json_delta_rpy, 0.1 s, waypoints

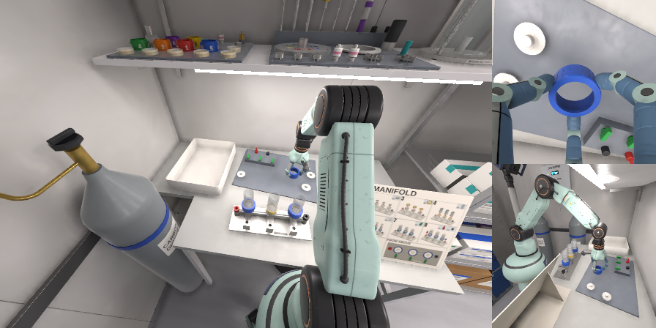R 438 -337 102, 1 -1 -100, 79 61 0, 51, tips 0 -32 145, 29 17 146, -30 17 146. Base. Camera 41 170 724, 63 -35 -69, -48 -87 0

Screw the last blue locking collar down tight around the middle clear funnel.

{"arm": {"position": {"x": -37.0, "y": 77.6, "z": 60.0}, "rotation": {"roll": 0.2, "pitch": 0.4, "yaw": 37.5}, "grip": 0.26, "thumb": {"thumb_x": 0.0, "thumb_y": 30.8, "thumb_z": -14.9}, "index": {"index_x": -39.1, "index_y": -23.0, "index_z": -25.2}, "middle": {"middle_x": 39.3, "middle_y": -22.0, "middle_z": -24.3}}, "base": {"forward": 0.3, "left": -0.3, "turn_left": 0.0}}
